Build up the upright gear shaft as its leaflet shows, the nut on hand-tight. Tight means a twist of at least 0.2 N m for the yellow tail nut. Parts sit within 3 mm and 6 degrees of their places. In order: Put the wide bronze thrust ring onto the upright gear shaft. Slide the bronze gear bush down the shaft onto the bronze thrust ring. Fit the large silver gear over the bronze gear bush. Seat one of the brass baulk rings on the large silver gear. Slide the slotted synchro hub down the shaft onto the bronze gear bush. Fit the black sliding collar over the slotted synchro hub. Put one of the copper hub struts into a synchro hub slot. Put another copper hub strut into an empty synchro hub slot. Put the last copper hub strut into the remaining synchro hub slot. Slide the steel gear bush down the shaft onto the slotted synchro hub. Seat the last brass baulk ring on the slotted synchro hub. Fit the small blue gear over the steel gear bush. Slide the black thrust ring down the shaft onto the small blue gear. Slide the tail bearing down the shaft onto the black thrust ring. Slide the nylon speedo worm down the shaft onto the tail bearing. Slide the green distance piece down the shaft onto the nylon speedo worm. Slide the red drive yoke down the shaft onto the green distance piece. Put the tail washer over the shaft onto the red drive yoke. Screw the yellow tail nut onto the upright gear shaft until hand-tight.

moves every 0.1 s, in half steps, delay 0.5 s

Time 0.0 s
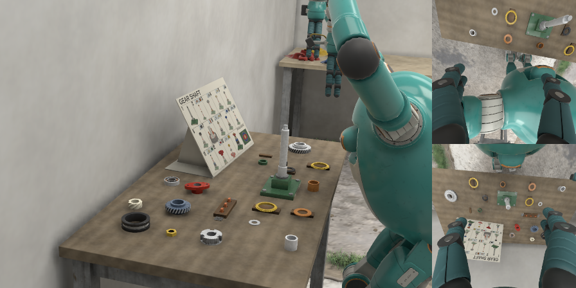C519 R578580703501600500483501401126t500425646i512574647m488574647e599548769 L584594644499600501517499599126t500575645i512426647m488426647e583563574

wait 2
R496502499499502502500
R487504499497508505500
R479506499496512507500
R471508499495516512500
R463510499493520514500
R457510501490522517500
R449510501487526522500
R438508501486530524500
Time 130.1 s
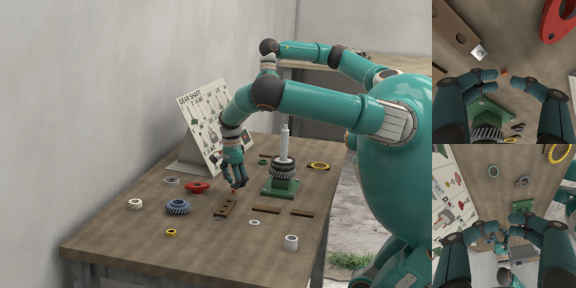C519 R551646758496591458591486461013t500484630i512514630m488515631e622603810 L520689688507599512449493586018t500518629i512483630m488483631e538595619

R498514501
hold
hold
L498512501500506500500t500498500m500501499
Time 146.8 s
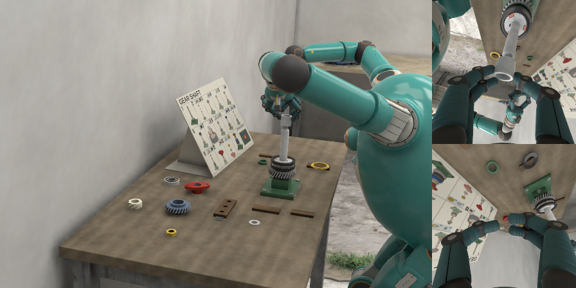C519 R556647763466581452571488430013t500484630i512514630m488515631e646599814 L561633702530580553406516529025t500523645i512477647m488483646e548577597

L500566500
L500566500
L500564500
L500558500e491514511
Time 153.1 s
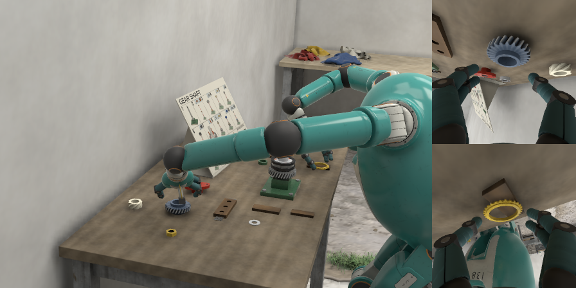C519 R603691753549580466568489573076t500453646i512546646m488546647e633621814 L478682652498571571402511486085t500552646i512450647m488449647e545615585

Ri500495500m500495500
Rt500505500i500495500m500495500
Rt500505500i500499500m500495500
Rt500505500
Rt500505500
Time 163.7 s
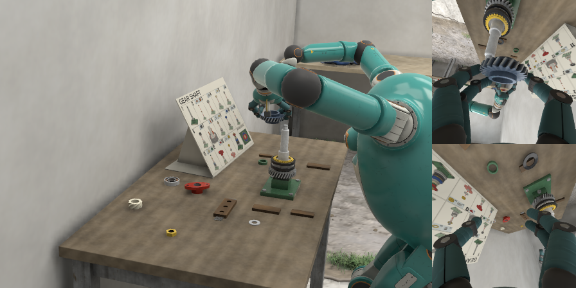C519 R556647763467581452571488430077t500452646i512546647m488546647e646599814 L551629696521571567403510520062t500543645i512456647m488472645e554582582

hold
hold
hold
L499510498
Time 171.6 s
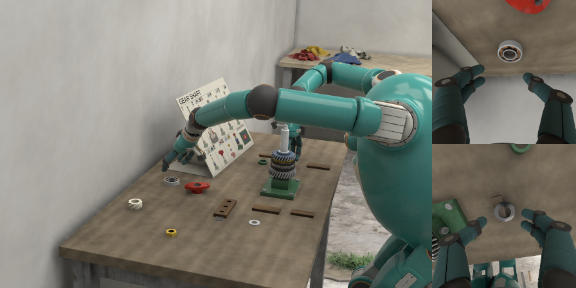C519 R574685741500600500545500589059t500461646i512538646m488537647e611616805 L470680707462581545436512424066t500542645i512459647m488459646e536604627

R496536501i500499500m500499500
R498540501t500504500i500497500m500497500
R498534501t500502500i500498500m500498500
R500520500t500504500i500497500m500497500
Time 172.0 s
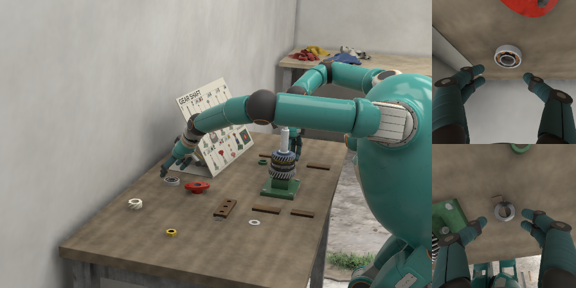C519 R574685741500600500545500589059t500461646i512538646m488537647e611616805 L469684707461581545437512424066t500542645i512459647m488459646e536607628

Rt500499500i500499500m500499500
R500500500t500499500
Rt500504500i500496500m500496500
Rt500505500i500495500m500495500
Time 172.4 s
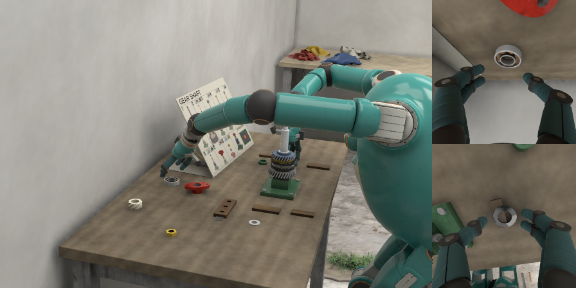C519 R573691742500600500545500589057t500463646i512537646m488537647e611620805 L469684707461581545437512424066t500542645i512459647m488459646e536607628

Rt500505500i500495500
Rt500505500i500495500m500495500
Rt500505500i500495500m500495500
Rt500501500i500499500m500499500
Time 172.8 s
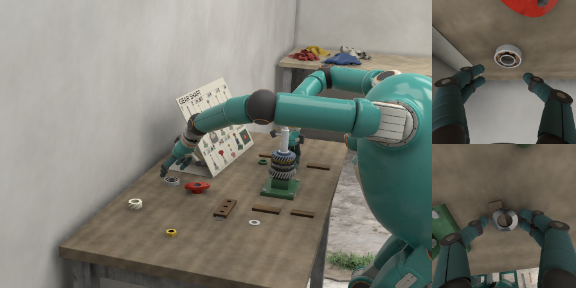C519 R573694742500600500545500589054t500464646i512535647m488535647e611621805 L469684707461581545437512424066t500542645i512459647m488459646e536607628

Rt500504499i500497500m500498500
Rt500507498i500495499m500496499
hold
Rt500507499i500494499m500494499
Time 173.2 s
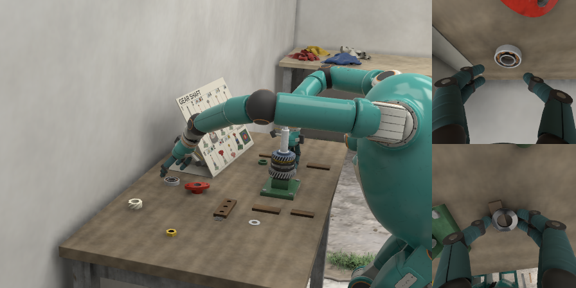C519 R573694742500600500545500589043t500470646i512529647m488530647e611621805 L469684707461581545437512424066t500542645i512459647m488459646e536607628

hold
hold
R500494500
R500486500
R500476500
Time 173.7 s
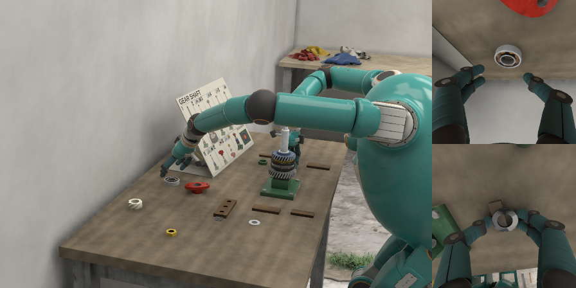C519 R573694742500600500545500589040t500472645i512529647m488529647e611621805 L469684707461581545437512424066t500542645i512459647m488459646e536607628

R499466498500504500500
R497446489500514500500
R495426476500526500500
R491414463499542498500e466458477
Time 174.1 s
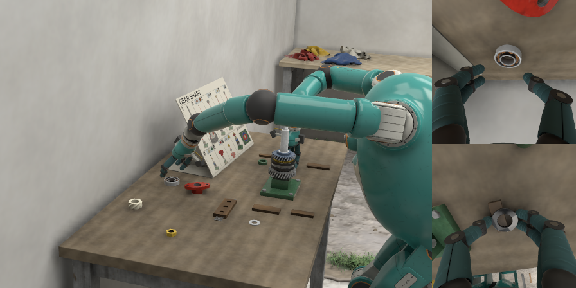C519 R573693742500600500545500589040t500472646i512528647m488529647e611621805 L469684707461581545437512424066t500542645i512459647m488459646e536607628

R488412453499552498500e457454469
R487408450500556500500
R487406450500558500500
R487406450498560499500
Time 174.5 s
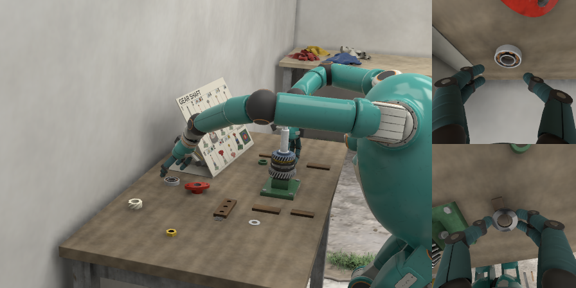C519 R573685741500600500549500587040t500472646i512528647m488529647e610617805 L470684707461581545437512424066t500542645i512459647m488459646e536607628

R487408452498558499500
R487408452499558498500
R486412446499558498500
R482436432500546500500
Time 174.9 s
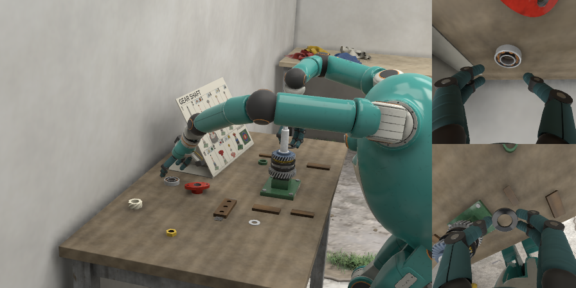C519 R570666731500600501577500563040t500472646i512528647m488528647e602608799 L469684707461581545437512424066t500542645i512459647m488459646e536607628

R478464421500532500500e460460431
R480488427500518500500e464476436
R485504444
R491508471498502501500 L500502500
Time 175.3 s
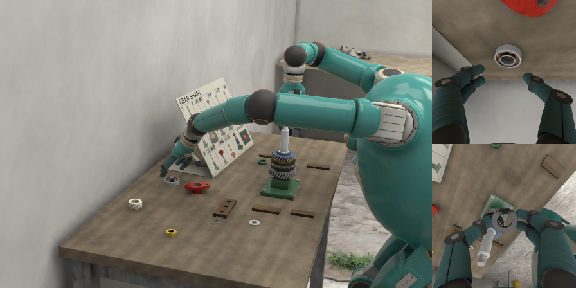C519 R567645721500600500597500523040t500472646i512528647m488528647e594596789 L469684707461581545437512424066t500542645i512459647m488459646e536607628

hold
R500500500
hold
R500502500
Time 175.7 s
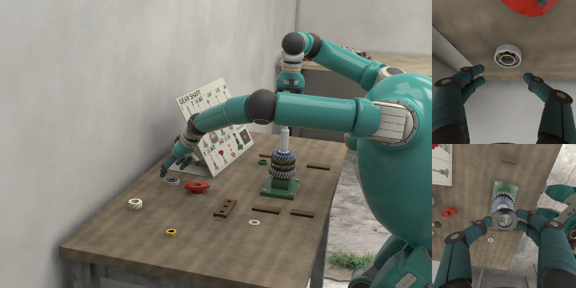C519 R563635705500600501600500497040t500472646i512528647m488528647e585588775 L469683707461581545437512424066t500542645i512459647m488459646e536607628

R500514500502500499500
R499524502
R498530501502500499500
R498530501502500501500
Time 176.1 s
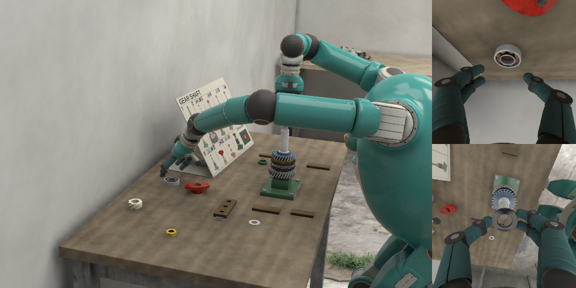C519 R562636701500600500600500496040t500472646i512528647m488528647e583588772 L469684707461581545437512424066t500542645i512459647m488459646e536607628

R500528500
R500528500
R500540500
R500552500
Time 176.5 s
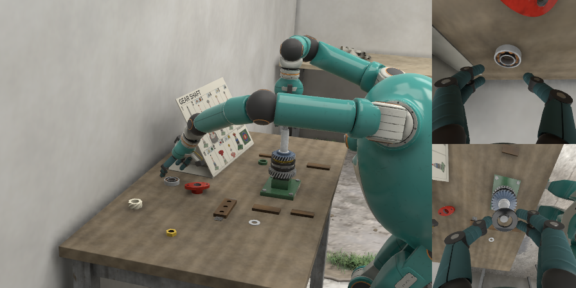C519 R561640701500600501600500496040t500472646i512528647m488528647e583590772 L469684707461581545437512424066t500542645i512459647m488459646e536607628

R500560500
R500558500
R500546500
R502530499
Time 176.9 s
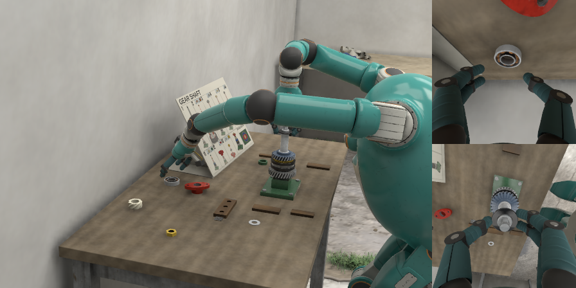C519 R561647702500600502600500496040t500472646i512528647m488528647e582593772 L469684707461581545437512424066t500542645i512459647m488459646e536607628

R502514499
hold
hold
hold
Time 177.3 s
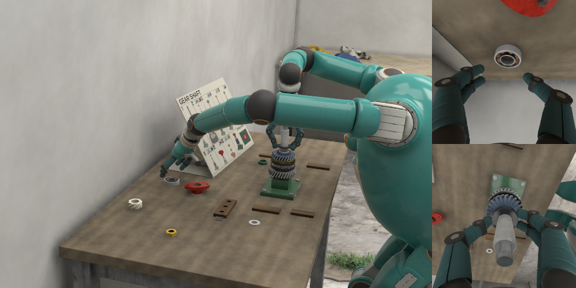C519 R562659702500600502600500496040t500472646i512528647m488528647e581600772 L469684707461581545437512424066t500542645i512459647m488459646e536607628

Rt500504499i500497500m500498500 L498518501t500499500m500501500
Rt500499500i500500501m500500501 L496536501501500502500
Rt500498500i500502500m500502500 L498542501t500496500i500503500m500503500
Rt500497500i500503500m500503500 L498534499t500498500i500502500m500502500
R500504500502500499500t500497500i500505500m500505500 L498522499t500495500i500504500m500504500
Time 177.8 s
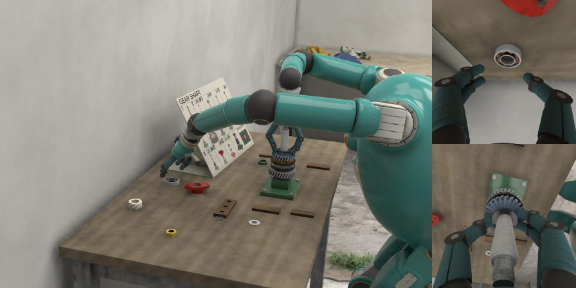C519 R562662701499600502600501496039t500472646i512528647m488528646e580602772 L469684707461581545437512424066t500542645i512459647m488459646e536607628

Rt500494500i500507500m500508500 Lt500500501i500501500m500501500
Ri500508500m500509500 Lt500495500i500508500m500508500
Rt500497500i500508500m500508500 L502506501t500495500i500505500m500505500
Rm500507500 Li500505500m500505500
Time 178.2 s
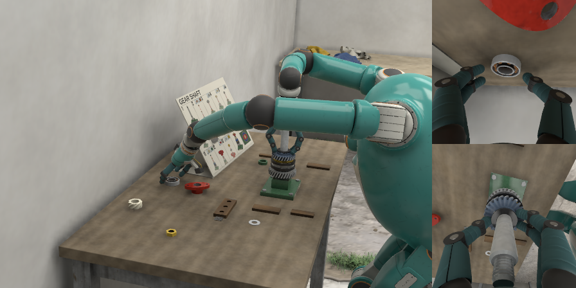C519 R562662701500600502600500497042t500469646i512528647m488529647e580602772 L469691707461580545437512424063t500541645i512460647m488460646e536611629

Lt500495500i500505500m500505500
Rm500504501 Lt500495500i500505500
Lt500495500i500500499m500504500
Rm500498501 Lt500495500i500498500
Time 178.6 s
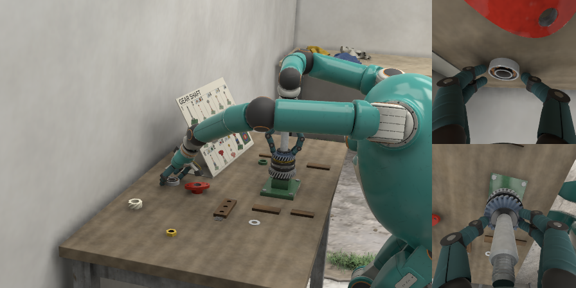C519 R562662701500600502600500496053t500464646i512534646m488534646e580602772 L468692707460580545437511423056t500538645i512464647m488464646e536613630

Rm500495500 Lt500497500i500503500
Ri500502501 Lt500492498i500508499m500505499
Lt500488497i500512498m500508498
Rm500497500 Lt500487497i500511498m500508498
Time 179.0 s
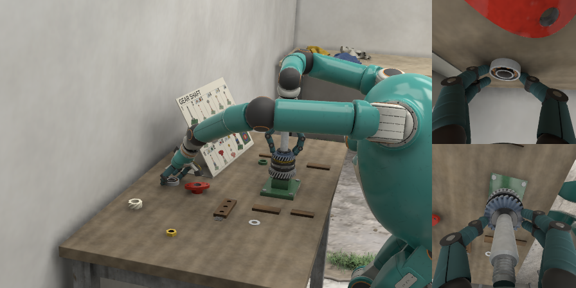C519 R562662701500600502600500496057t500464646i512536646m488540647e580602772 L468692707460580545436511424048t500534645i512468647m488470646e536612630

Ri500502501m500496499 Lt500487497i500513497m500507498
Lt500487497i500514497
hold
Rm500496499
hold
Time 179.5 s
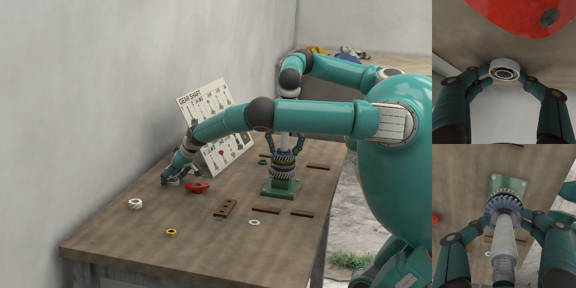C519 R562662701500600503600500496056t500464646i512536646m488537647e580602772 L469692707460580545436511424043t500532645i512468647m488475646e536613630

Rm500495500
R499488502 L502492499
R499466502 L502472499
R499438504i500499500m500499500 L515446500502506499500
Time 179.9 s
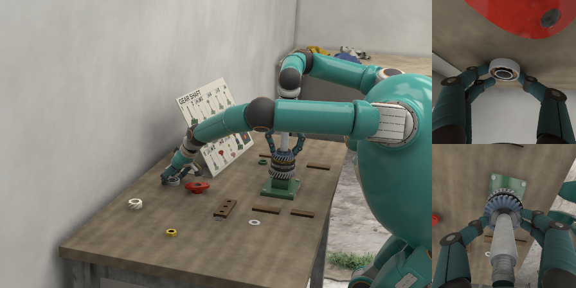C519 R562662701500600503600500497055t500464646i512535646m488536647e580602772 L469692707460580545436511424041t500531645i512469647m488478645e536613630

R500416508m500502500 L541432498502514499500
R497426530 L561428494500524500500
R489460566498502499500 L575432494499530498500
R483504589498504499500i500499500 L584438495499534498500
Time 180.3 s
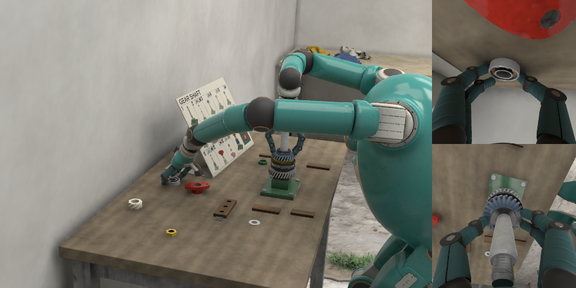C519 R562661701500600503600500497054t500464646i512536647m488534647e580602772 L469692707461580545436511424040t500531645i512468647m488478645e536612629

R484540593500504500500 L587440497499534498500
R485558588500504500500t500502499i500498499m500499500e543530560 L589440496499534498500
R484562586500504500500t500507498i500495499m500495499e546528557 L588438494500536500500
R482562587501504502500t500502500i500498500m500499500 L586438495500536500500
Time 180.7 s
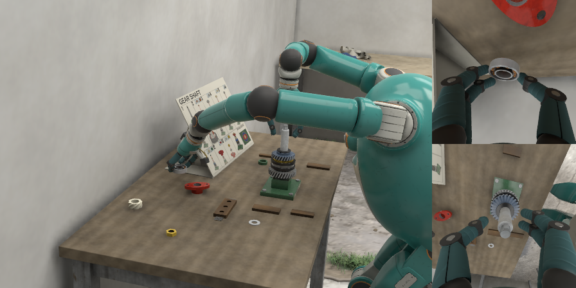C519 R561646705500600503600501496054t500464646i512536647m488534647e583594774 L477678707465580549429512430040t500531645i512468647m488478645e536602621

R482564587501504502500t500507499i500495499m500495499 L586440495499536498500
R485564588500504500500t500499501i500500501m500500501 L587440497499536498500
R484560586500504500500 L587438497499534498500
R484562586i500501501 L587436497499534498500
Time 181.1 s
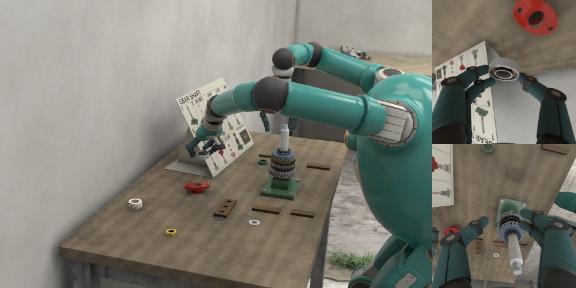C519 R558652724500600501600500493053t500464646i512535647m488534646e593598789 L496665706479580556414512450040t500531645i512468647m488478645e539593609

R485566582500504500500t500498500m500501500 L584438495499534498500e514478483
R489566566 L586440495499536498500e513478488
R494558535 L589442496500534500500e512480490
R498542513501500502500 L591456496500528500500e510482493
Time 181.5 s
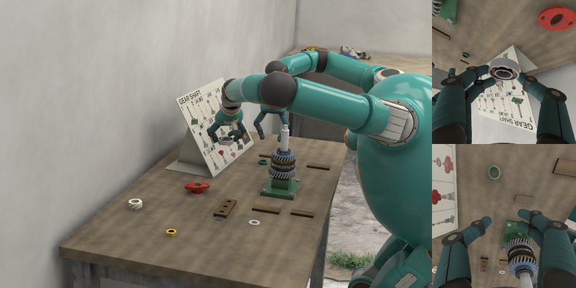C519 R554666743500600501600500491044t500470645i512531646m488530646e603605799 L515652704494581559404511474040t500531645i512468647m488478645e543588601

L596474494499522498500e512480490
R500504500 L591492496499514498500
L572504497
L545506497
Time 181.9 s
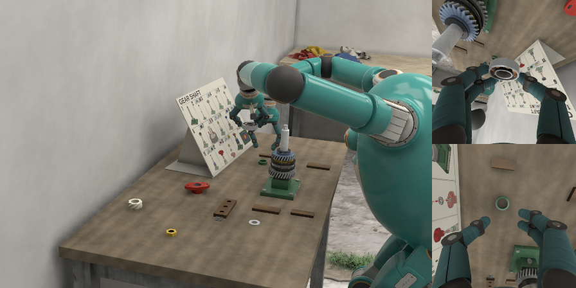C519 R552680760501600500599499488048t500467645i512532647m488532647e610611804 L534638703509581558401512499040t500531645i512468647m488478645e546584596

hold
L502502499
hold
L500500500
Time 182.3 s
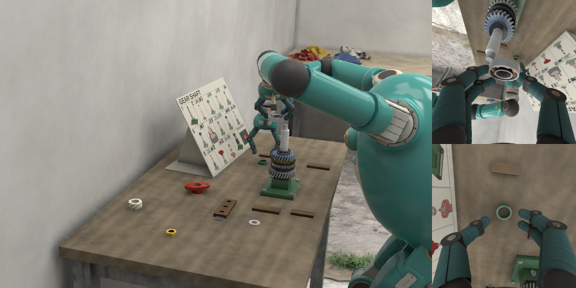C519 R551686762500600500599500488048t500467645i512532647m488532647e610614805 L555632702519581556402512516040t500531645i512468647m488478645e548579595

L500504500
L500516500
L501526502
L499530502
